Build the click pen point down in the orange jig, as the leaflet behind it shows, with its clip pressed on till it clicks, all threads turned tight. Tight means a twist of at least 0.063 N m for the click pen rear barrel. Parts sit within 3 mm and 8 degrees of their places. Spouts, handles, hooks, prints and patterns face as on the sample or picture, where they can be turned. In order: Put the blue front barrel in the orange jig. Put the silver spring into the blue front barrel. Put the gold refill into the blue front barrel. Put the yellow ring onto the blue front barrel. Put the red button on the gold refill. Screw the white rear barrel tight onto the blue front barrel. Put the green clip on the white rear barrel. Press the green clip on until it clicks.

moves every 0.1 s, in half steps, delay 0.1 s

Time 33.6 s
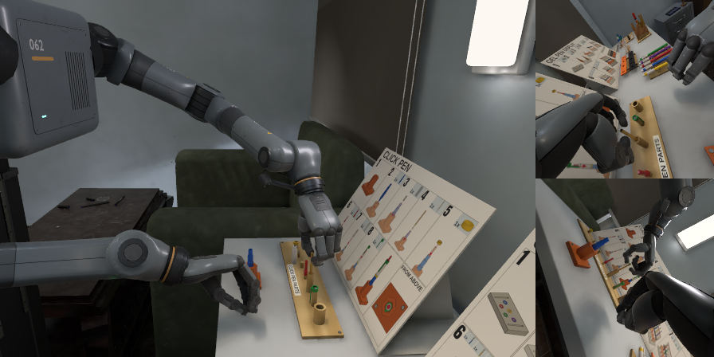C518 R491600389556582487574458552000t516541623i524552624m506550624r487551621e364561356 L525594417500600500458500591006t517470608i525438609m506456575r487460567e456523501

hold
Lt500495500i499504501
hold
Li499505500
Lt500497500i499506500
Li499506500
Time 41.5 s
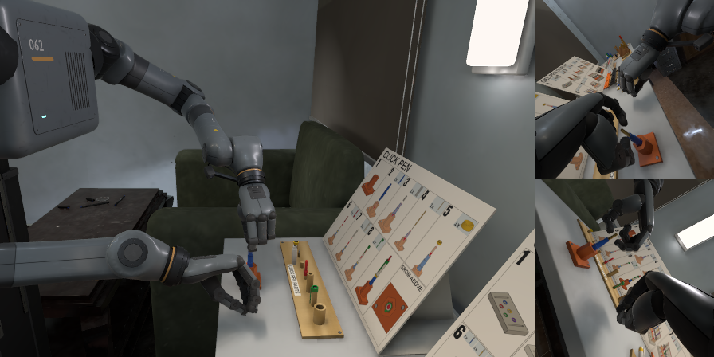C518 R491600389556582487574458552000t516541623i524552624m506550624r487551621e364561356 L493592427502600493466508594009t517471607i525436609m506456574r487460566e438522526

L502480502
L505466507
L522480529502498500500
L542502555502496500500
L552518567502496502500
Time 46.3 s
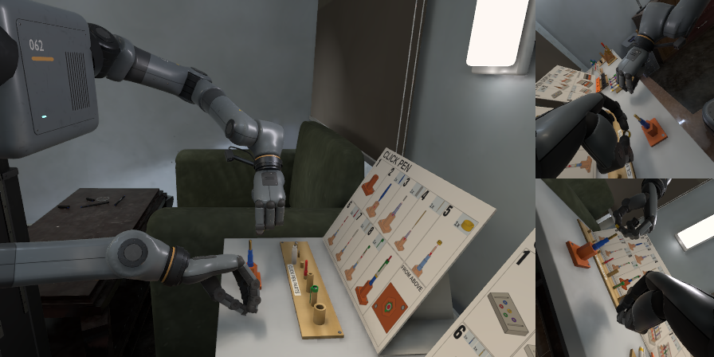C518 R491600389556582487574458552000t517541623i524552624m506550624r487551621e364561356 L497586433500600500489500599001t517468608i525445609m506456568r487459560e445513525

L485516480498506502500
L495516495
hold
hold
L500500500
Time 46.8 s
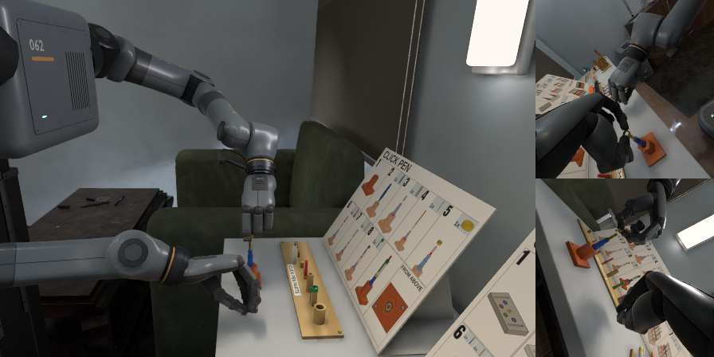C518 R491600389556582487574458552000t517541623i524552624m506550624r487551621e364561356 L493587427500600500495500600001t517468608i525445609m506456568r487459560e446515522

L500502500
L502510500
L502518498
L500520498
L500520498
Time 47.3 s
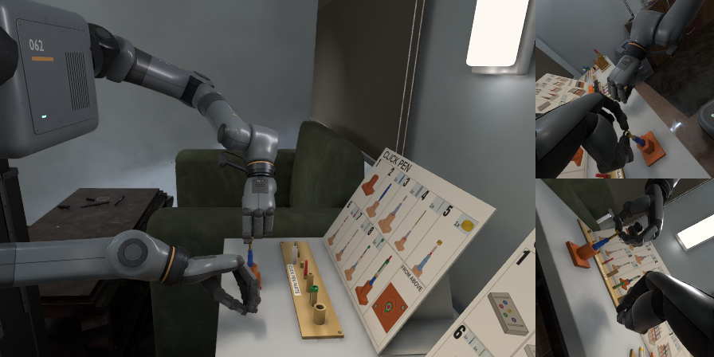C518 R491600389556582487574458552000t517541623i524552624m506550624r487551621e364561356 L493589427500600500495500600001t517468608i525445609m506456568r487459560e446516522

L500520500
L500520500
L500512500
hold
hold
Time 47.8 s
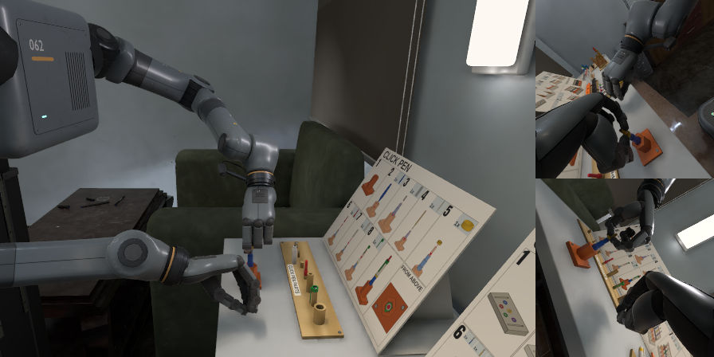C518 R491600389556582487574458552000t517541623i524552624m506550624r487551621e364561356 L493594426499600500495500600001t517468608i525445609m506456568r487459560e446519520

L500500500504500499500
L500500498506500497500
L500498498508500497500
L498498498508500497500
L498500498508500497500e507494495
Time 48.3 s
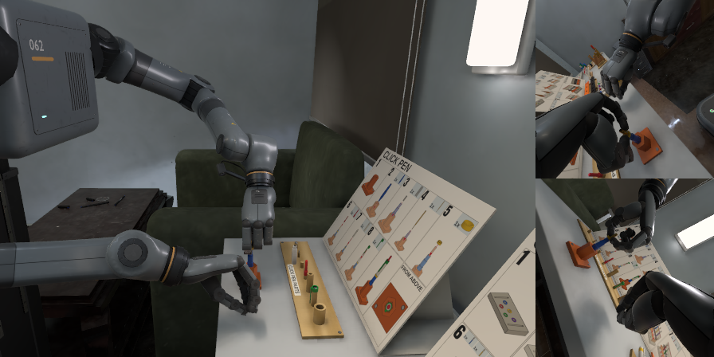C518 R491600389556582487574458552000t517541623i524552624m506550624r487551621e364561356 L493594426501600504495496600001t517468608i525445609m506456568r487459560e447518520

L500502500508500499500e509492495
L500500500508500499500
L500500500506500497500
L500500498506500497500
L500500498508500497500
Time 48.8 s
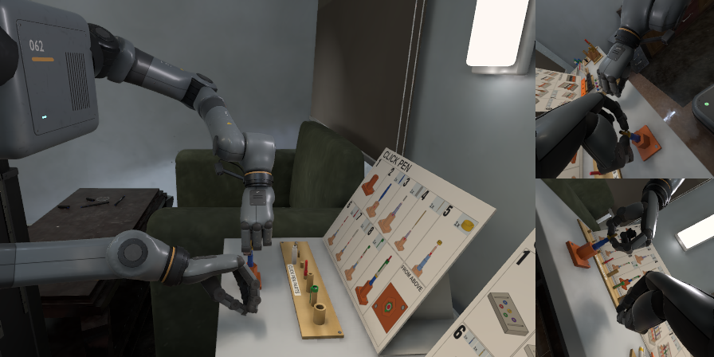C518 R491600389556582487574458552000t517541623i524552624m506550624r487551621e364561356 L493594426503599510495490599001t517468608i525445609m506456568r487459560e449517519

L500500498508500497500
L500500498506500499500
L500500500504500499500
hold
L498500500
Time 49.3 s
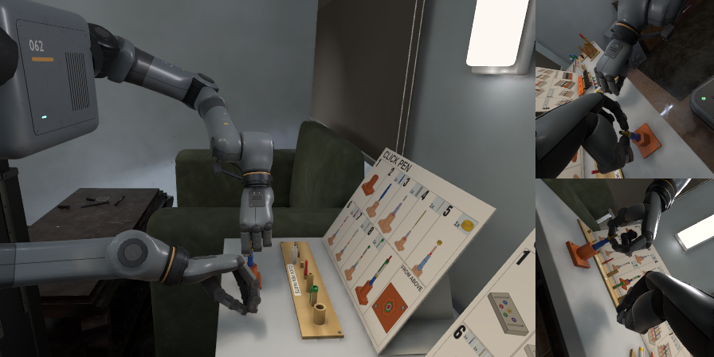C518 R491600389556582487574458552000t517541623i524552624m506550624r487551621e364561356 L493594426505599516495484599001t517468608i525445609m506456568r487459560e450517517

hold
hold
hold
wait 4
L502500498
L502502498
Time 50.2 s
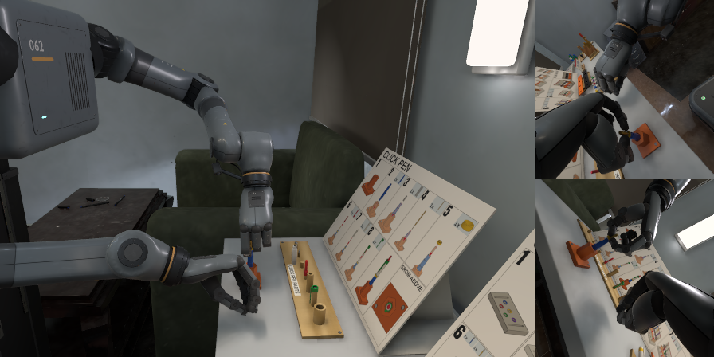C518 R491600389556582487574458552000t517541623i524552624m506550624r487551621e364561356 L493594426505599516495484599001t517468608i525445609m506456568r487459560e450517517

L500502500
L498504502
hold
L500500500
hold
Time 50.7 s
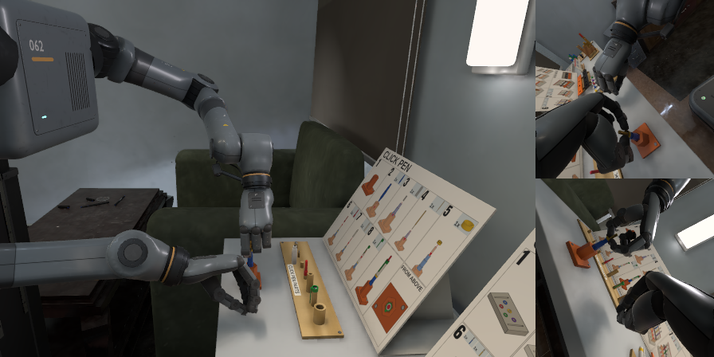C518 R491600389556582487574458552000t517541623i524552624m506550624r487551621e364561356 L493594426505599516495484599001t517468608i525445609m506456568r487459560e450517517

hold
L500504500
L500508500
Ri500498499
hold
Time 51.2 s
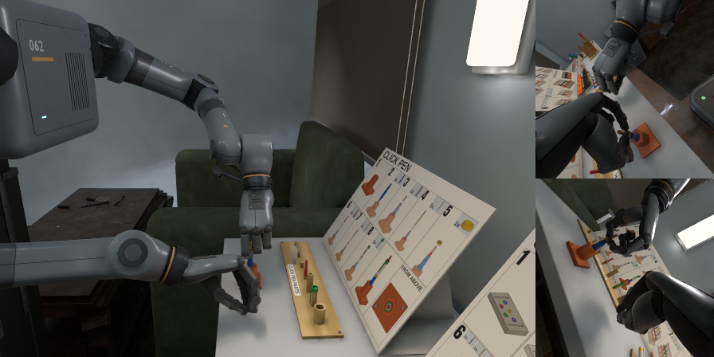C518 R491600389556582487574458552000t517541623i524552624m506550624r487551621e364561356 L493595426505599516495484599001t517468608i525445609m506456568r487459560e450518517

hold
Ri500498500 Lt501498499i500501499
L500500500t499500500i500501500
Lt500501500i500499500
Lt500502500i500498500
Lt500504500i500495500m500500501r500500501
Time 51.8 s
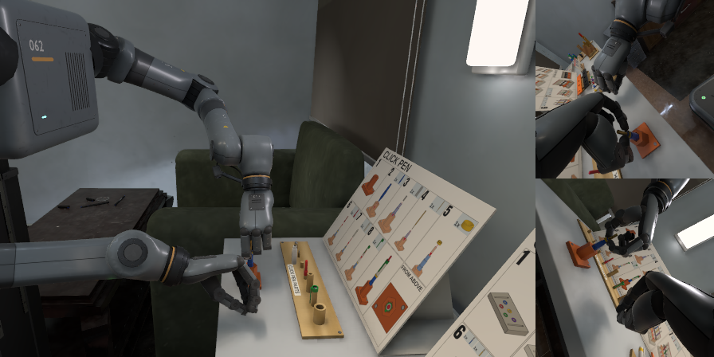C518 R491600389556582487574458552000t517541623i524552625m506550624r487551621e364561356 L493595426505599516495484599001t517468608i525445609m506456568r487459560e450518517

Lt500502500i500494500m500500504r500501503
Lm500500505r500501504
Lt500499500m500500505r500501504
Ri500497499 Lr500500503
Lt501499500r500500502
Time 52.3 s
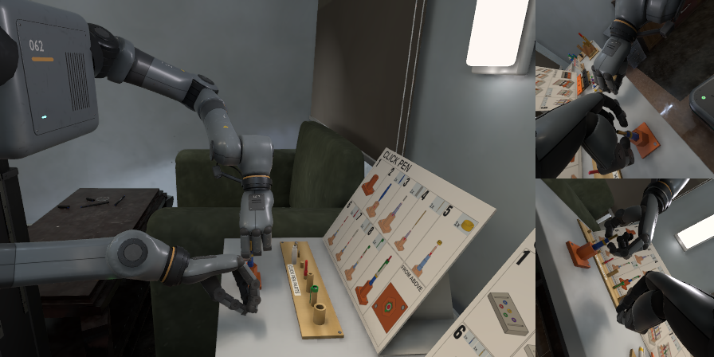C518 R491600389556582487574458552000t517541623i524552625m506550624r487551621e364561356 L493595426505599516495484599007t517471608i525438608m506456573r487460564e450518517

hold
hold
L500488500
L500470500
L508462501500494500500
L523466503496484501500
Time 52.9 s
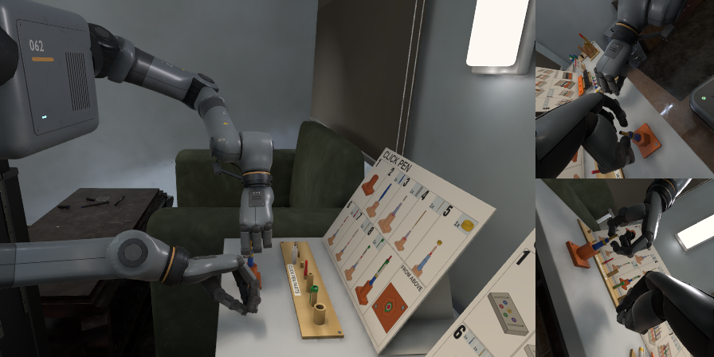C518 R491600389556582487574458552000t517540623i524552625m506550624r487551621e364561356 L493592426505599516494484599006t518470608i525438609m506456574r487460566e450516517

L547482506492472499500
L570506510490458499500
L582520511488450500500
L582526511486448500500
L580528511486448500500
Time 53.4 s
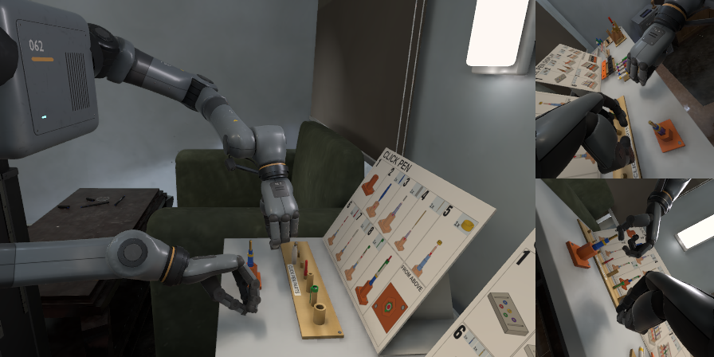C518 R491600389556582487574458552000t517540623i524552625m506550624r487551621e364561356 L507590428501599510465491593006t518470608i525438609m506456574r487460566e449519517

L574530510488452498500
L558530508492464497500
L531532504494480499500
L512524500498492498500
hold
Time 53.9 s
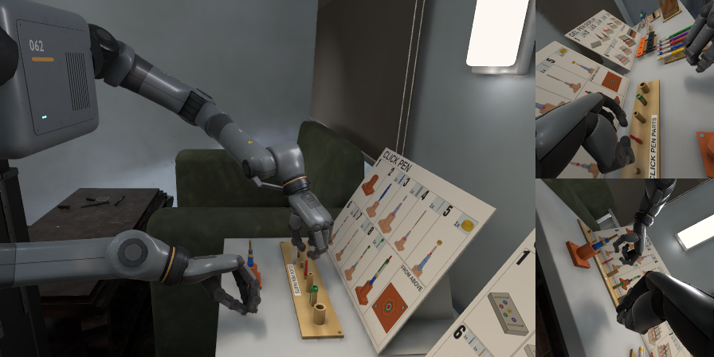C518 R491600389556582487574458552000t517540623i524552625m506550624r487551621e364561356 L524598430499600500433499575006t518470608i525438609m506456574r487460566e449528511

L500502500
hold
hold
L500512500
L498522500e501504494
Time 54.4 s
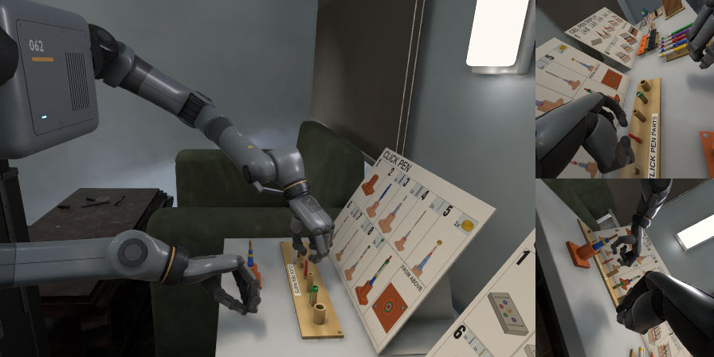C518 R491600389556582487574458552000t517540623i524552625m506550624r487551621e364561356 L524600430500600500433500574006t518470608i525438609m506456574r487460566e448529510

L498528500e501506492
Ri500498499 L502524500
L500516500
hold
hold
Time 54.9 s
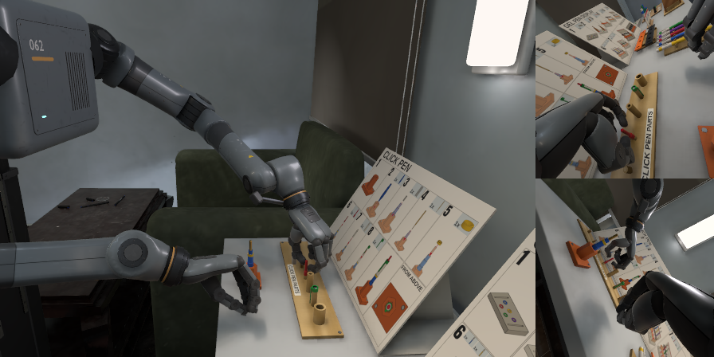C518 R491600389556582487574458552000t517541623i524552625m506550624r487551621e364561356 L524606430500600500433500574006t518470608i525438609m506456574r487460566e448530508

hold
Lt500495500i500504500
hold
Ri500497499 Li500504500
Lt500497500i500504500
Li500504500
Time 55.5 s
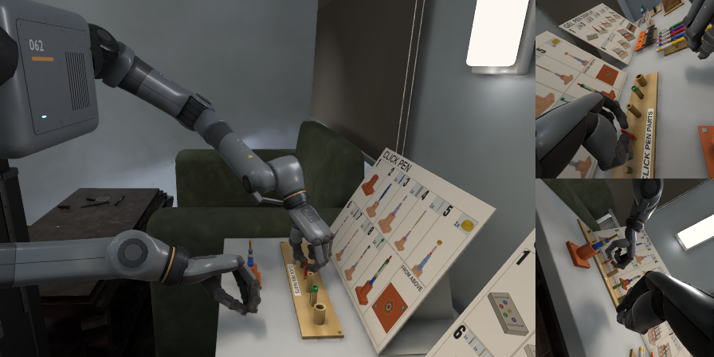C518 R491600389556582487574458552000t517541623i524552625m506550624r487551621e364561356 L524606430500600500433500574000t518465608i525442609m506456574r487460566e448530508

Lt500497500i500505500
Lt500497500i500505500
Ri500498499 Lt500499499i500501499
Lt501496497i500502497m500500498r500500498
Lt501493496i499505496m500500497r500500497
